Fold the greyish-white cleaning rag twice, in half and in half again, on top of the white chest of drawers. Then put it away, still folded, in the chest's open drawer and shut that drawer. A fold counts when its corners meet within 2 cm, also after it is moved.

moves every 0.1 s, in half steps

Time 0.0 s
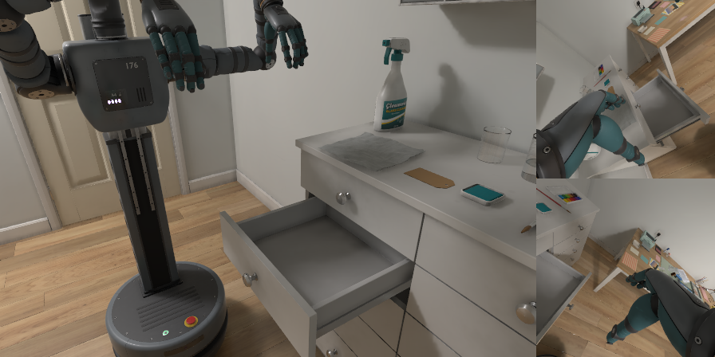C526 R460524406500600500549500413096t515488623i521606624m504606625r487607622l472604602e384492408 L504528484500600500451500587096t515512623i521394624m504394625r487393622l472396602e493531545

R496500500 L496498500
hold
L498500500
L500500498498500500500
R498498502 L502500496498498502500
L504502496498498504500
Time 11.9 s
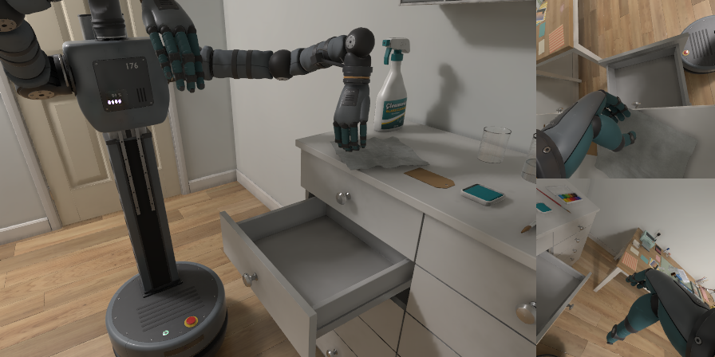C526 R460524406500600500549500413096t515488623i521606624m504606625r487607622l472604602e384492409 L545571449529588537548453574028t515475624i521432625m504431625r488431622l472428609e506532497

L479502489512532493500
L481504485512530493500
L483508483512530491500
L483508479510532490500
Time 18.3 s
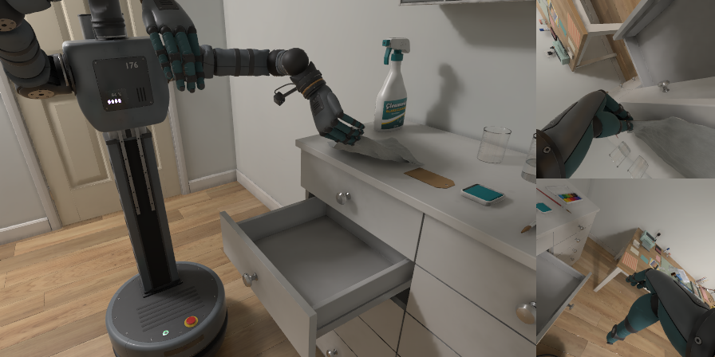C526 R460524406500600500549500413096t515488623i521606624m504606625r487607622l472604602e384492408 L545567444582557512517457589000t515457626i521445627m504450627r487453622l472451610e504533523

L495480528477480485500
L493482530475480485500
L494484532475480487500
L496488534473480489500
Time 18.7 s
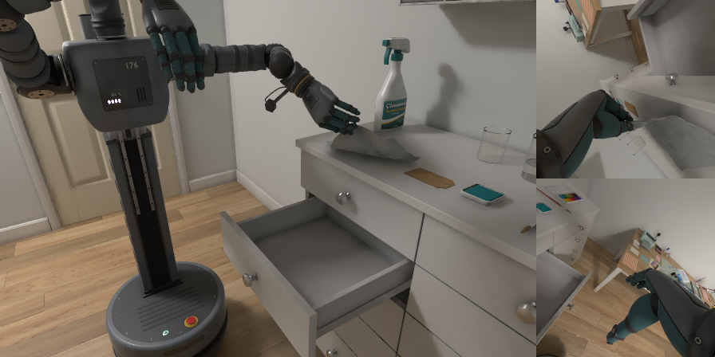C526 R460524406500600500549500413096t515488623i521606624m504606625r487607622l472604602e384492408 L544563449585550515501471596000t515457626i521446627m504450627r487453622l472451610e501529532

L496490536473480489500t500490497i500508497
L494492538473482489500
L494494536474484491500
L495496528478486495500t500489497
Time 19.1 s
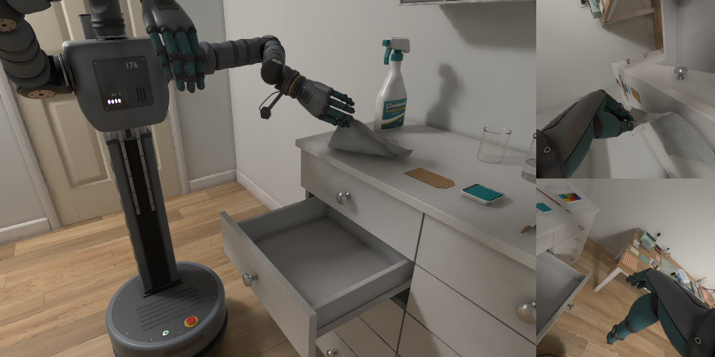C526 R460524406500600500549500413096t515488623i521606624m504606625r487607622l472604602e384492408 L544561458587547517484494599000t516457626i522446627m504450627r487453622l472451610e497524540

L495498520486492497500t500490497e492500510
L496498510494496498500
hold
hold
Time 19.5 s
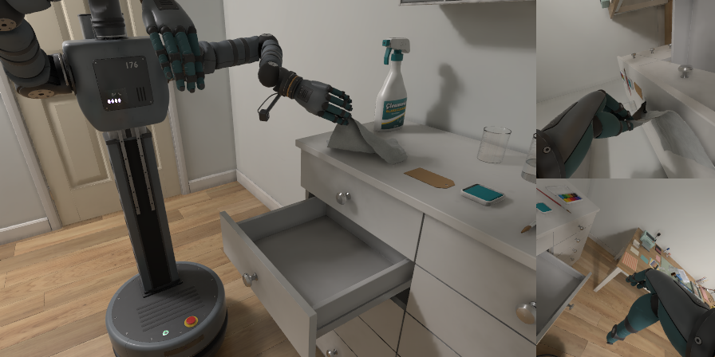C526 R460524406500600500549500413096t515488623i521606624m504606625r487607622l472604602e384492408 L544561461587547517480501598000t516457626i522446627m504450627r487453622l472451610e496524542

hold
hold
Lt500491498
hold
L496500498500504500500
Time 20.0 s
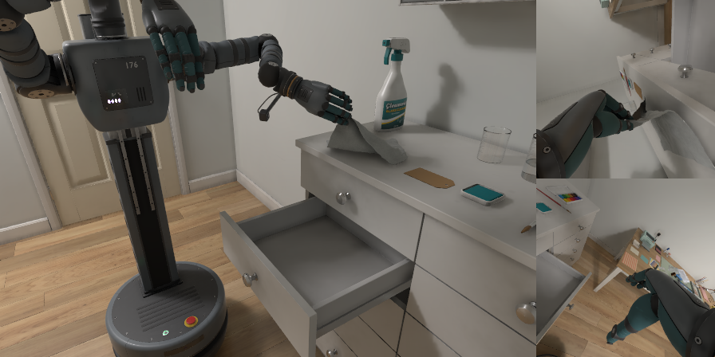C526 R460524406500600500549500413096t515488623i521606624m504606625r487607622l472604602e384492408 L544561461587547517480501598000t516457626i522445627m504450627r487453622l472451610e496524542

L490502494504510502500i498508498
L486504493510518504500
L481504489512526505500
L479506487514528507500
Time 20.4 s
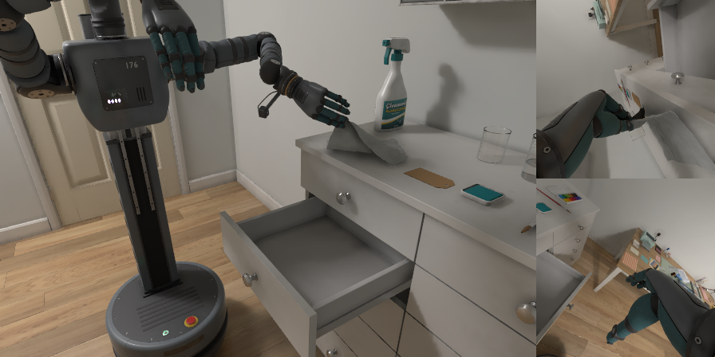C526 R460524406500600500549500413096t515488623i521606624m504606625r487607622l472604602e384492408 L541562458587549507496493600000t515457626i521446627m504450627r487453622l472451610e494522543

L479508487516528507500
L481508487518528505500
L481508487520526505500
L481508489520524507500
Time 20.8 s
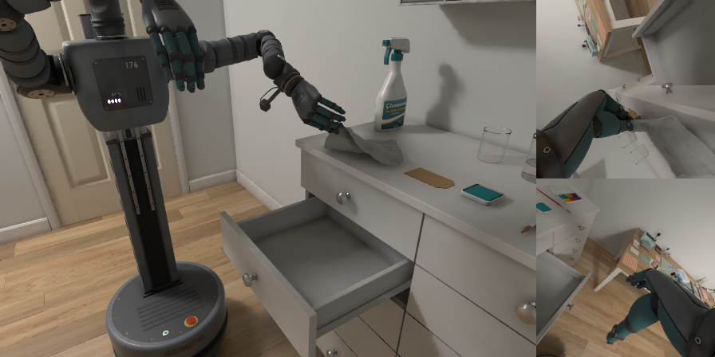C526 R460524406500600500549500413096t515488623i521606624m504606625r487607622l472604602e384492408 L537564455585552498514480597000t515458626i521446627m504450627r487453622l472451610e494521544

L481510489522522505500
L482510491526520503500
L482510491526518505500
L479512487526518505500
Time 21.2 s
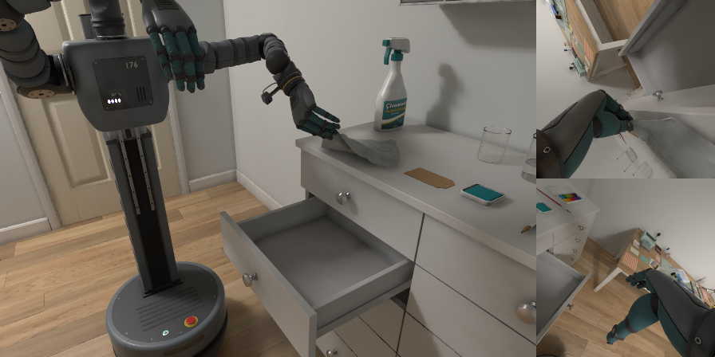C526 R460524406500600500549500413096t515488623i521606624m504606625r487607622l472604602e384492408 L533567452582557495532462587000t515458626i521446627m504450627r488453622l472451610e496523540

L477516485528518503500
L473518483528518505500
L469522477528516507500
L465524474526514505500
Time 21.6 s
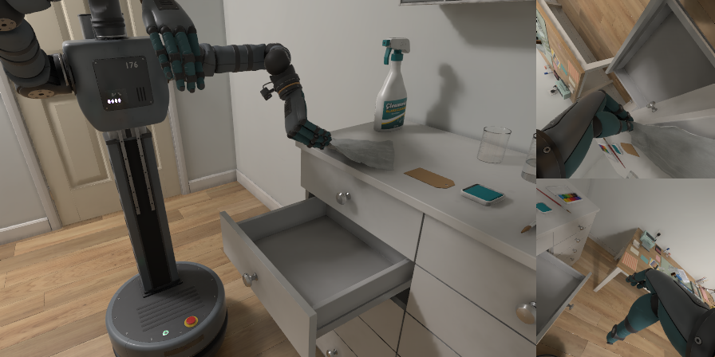C526 R460524406500600500549500413096t515488623i521606624m504606625r487607622l472604602e384492408 L527573447579561497545446571000t515458626i521446627m504450627r488453622l472451610e501529531

L465526472526514505500
L467524474524512505500
L469520479520510505500
L477514485516508503500
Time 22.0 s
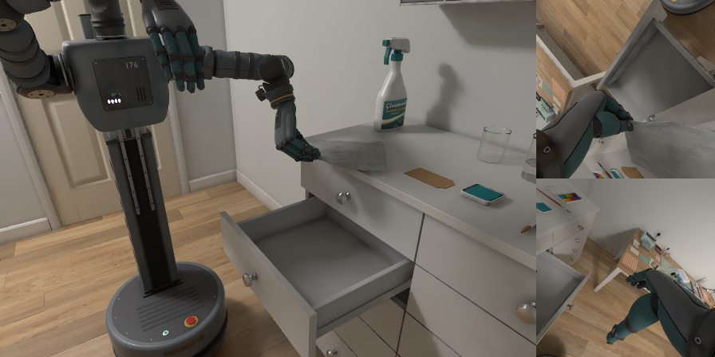C526 R460524406500600500549500413096t515488623i521606624m504606625r487607622l472604602e384492408 L521578442577564501553437557000t515458626i521446627m504450627r488453622l472451610e505537518

L488506493
hold
hold
hold
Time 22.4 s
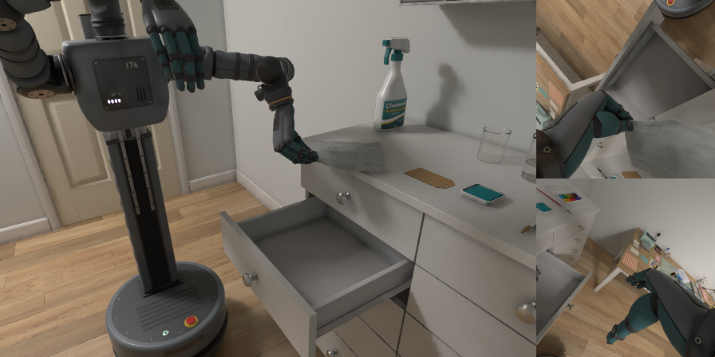C526 R460524406500600500549500413096t515488623i521606624m504606625r487607622l472604602e384492409 L520578441576564501553436555000t515458626i521446627m504450627r488453622l472451610e505538515

L506492502492496500500
L516484501482492499500
L522478505474488497500
L524476507470486497500
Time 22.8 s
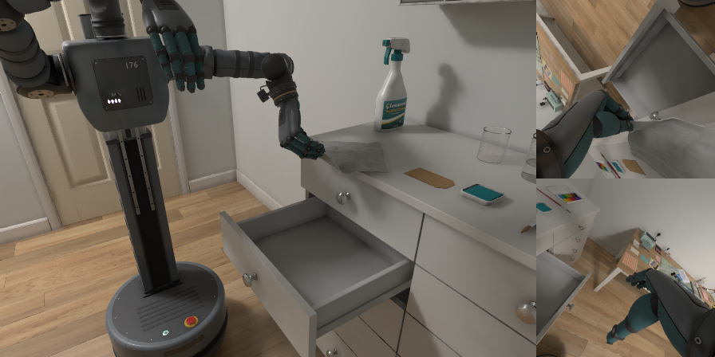C526 R460524406500600500549500413096t515488623i521606624m504606625r487607622l472604602e384492408 L524575442577564497548444568000t515458626i521446627m504450627r488453622l472451610e504536521

L523478511468486498500
L523482515466488496500
L521484517466488496500
L519486517468488498500
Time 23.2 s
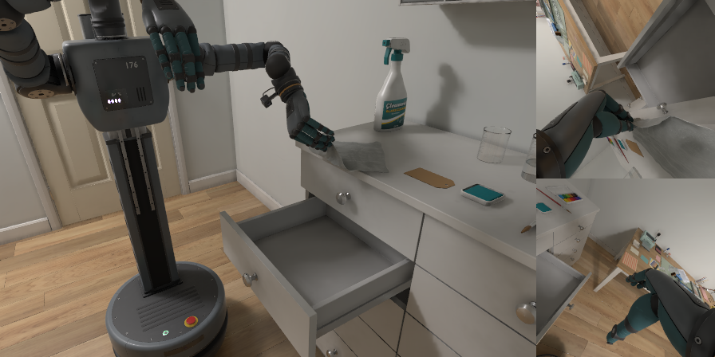C526 R460524406500600500549500413096t515488623i521606624m504606625r487607622l472604602e384492408 L530571445579560489539463584000t515458626i521446627m504450627r487453622l472451610e501528533

L519486519468488498500
L517486521466486500500
L517490523468484502500
L515492523470482503500
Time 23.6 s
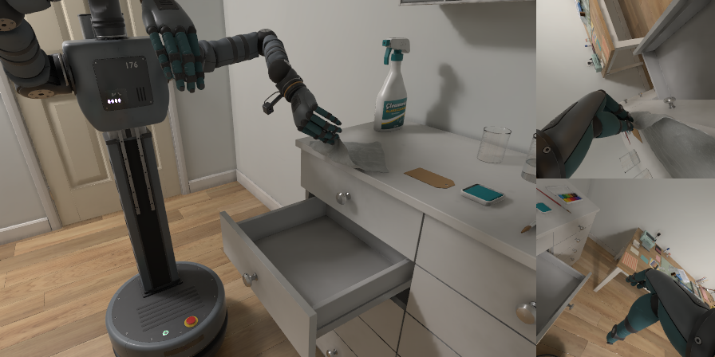C526 R460524406500600500549500413096t515488623i521606624m504606625r487607622l472604602e384492408 L534569449581557484529485595000t515458626i521446627m504450627r488453622l472451610e495520542

L515492525470480507500
L515494527472480509500
L513498529474478509500
L512498531474476507500
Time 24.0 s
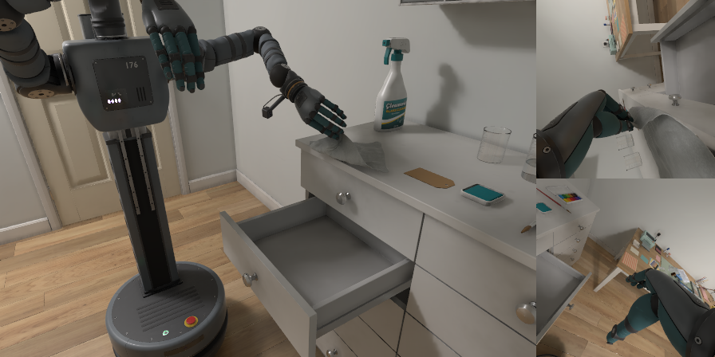C526 R460524406500600500549500413096t515488623i521606624m504606625r487607622l472604602e384492408 L538568456579559485514507599000t515458626i521446627m504451627r488453622l472451610e491519548

L508500536472476505500
L504504538472476505500
L498506542474476505500
L492508544476476503500
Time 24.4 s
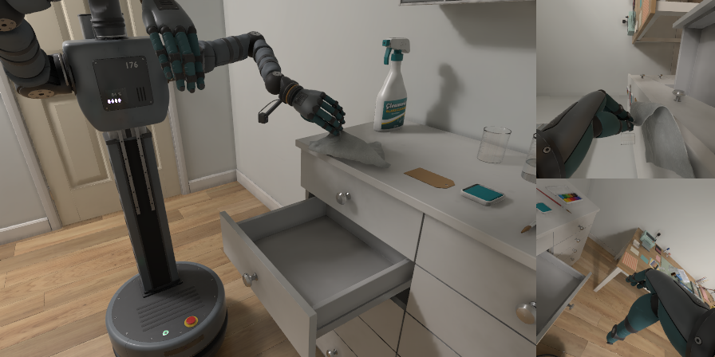C526 R460524406500600500549500413096t515488623i521606624m504606625r487607622l472604602e384492408 L539569465580559488495527596000t515458626i521446627m504451627r488453622l472451610e485522554

L484512549478476501500e466532534
L477516553480480501500e458530536
L468518552484484501500
L462520548490488500500
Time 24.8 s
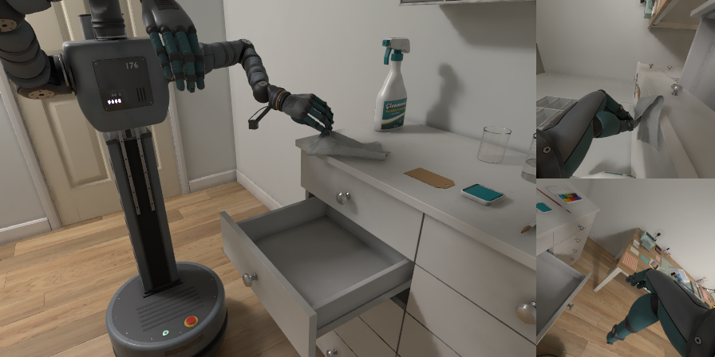C526 R460524406500600500549500413096t515488623i521606624m504606625r487607622l472604602e384492408 L534573476581558491481540590000t516458626i521446627m504451627r488453622l472451610e475528562

L466524540494492500500
L473526531496496500500
L479524521
L483518513
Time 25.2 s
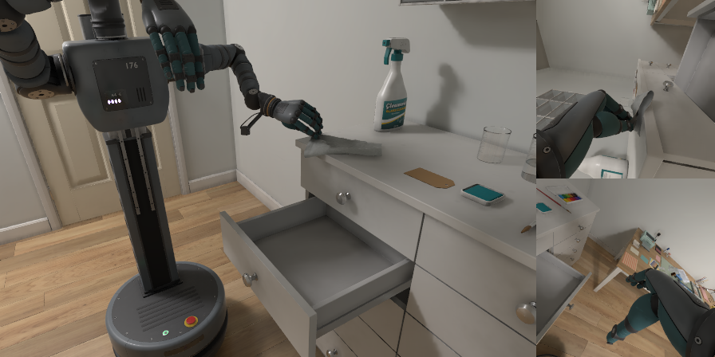C526 R460524406500600500549500413096t515488623i521606624m504606625r487607622l472604602e384492408 L528579482581558491479543588000t516458626i521446627m504451627r488453622l472451610e467532566

L490510506
hold
L498500502
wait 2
L496498504
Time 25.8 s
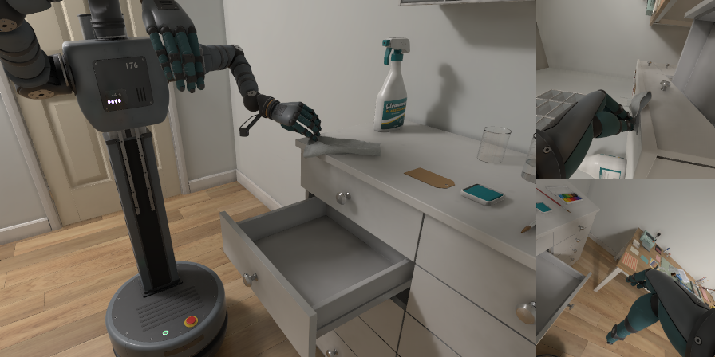C526 R460524406500600500549500413096t515488623i521606624m504606625r487607622l472604602e384492408 L528580482581558491479542588000t516458626i521446627m504451627r487453622l472451610e466533567

L492498506
L492498508
L492498508
hold
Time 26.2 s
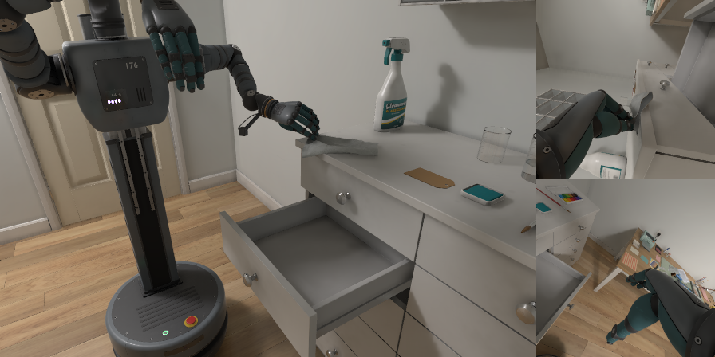C526 R460524406500600500549500413096t515488623i521606624m504606625r487607622l472604602e384492408 L527580484581558491479542588000t516458626i521446627m504451627r488453622l472451610e463532568

hold
hold
hold
hold
L498488496500500492500
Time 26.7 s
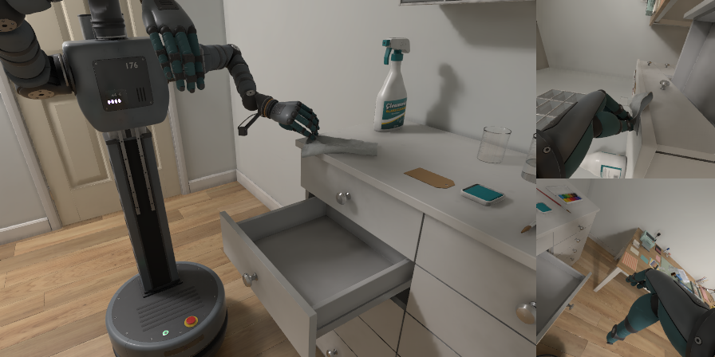C526 R460524406500600500549500413096t515488623i521606624m504606625r487607622l472604602e384492408 L527579484581558491479543588000t516458626i521446627m504451627r488453622l472451610e463532568

L496474492499500484500
L496466490499500480500e506506496
L496466490501500478500e516496493
L496478496501500486500e512492495
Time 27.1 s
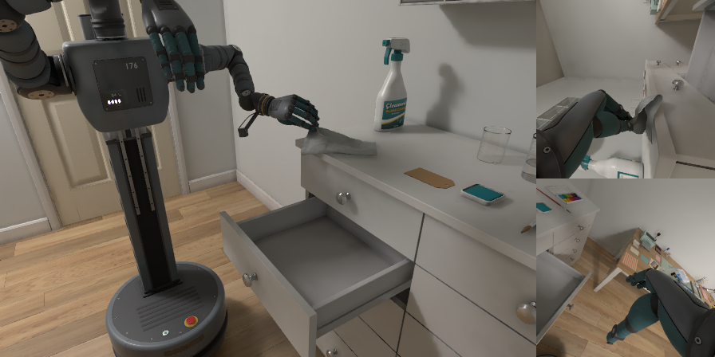C526 R460524406500600500549500413096t515488623i521606624m504606625r487607622l472604602e384492409 L527572482589545492486545588000t516458626i521446627m504451627r487453622l472451610e465533567

L496496506
L497514512498500508500
L499528514499500518500
L499532514501500522500
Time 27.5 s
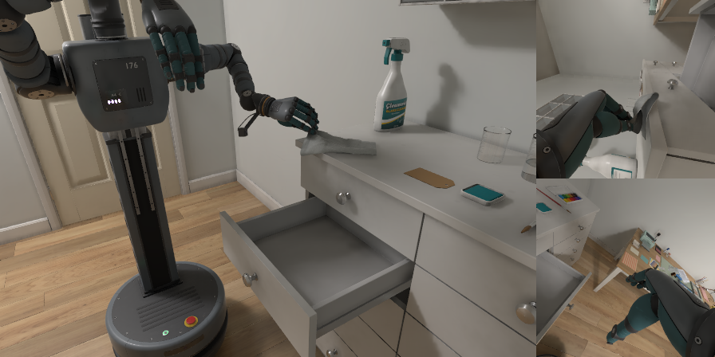C526 R460524406500600500549500413096t515488623i521606624m504606625r487607622l472604602e384492409 L526575484586550491483544588000t516458626i521446627m504451627r488453622l472451610e463532568

L499528512501500518500
L498514506498500510500
hold
hold
Lm500503498
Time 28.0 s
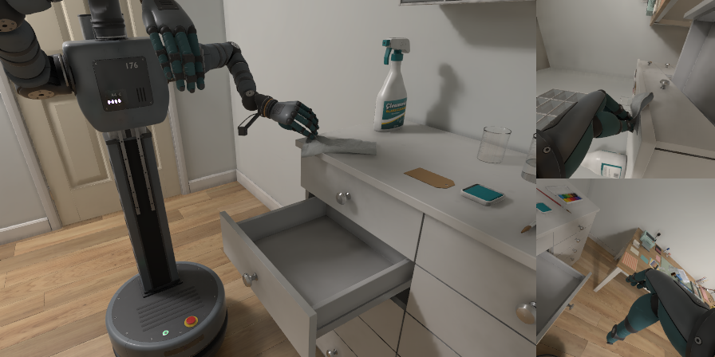C526 R460524406500600500549500413096t515488623i521606624m504606625r487607622l472604602e385492409 L526580485581558491479543588000t516458626i521446627m504451627r488453622l472451610e463530568

Lt500499499i500500499m500496499r499492501l498493501
L496496502t499515500i500484501m500483500r499483501l497482502
L494496502500502498500t500523499i500479499m500475499r499474501l500472500
L494496502t500524499i500478500r500477499l502478499
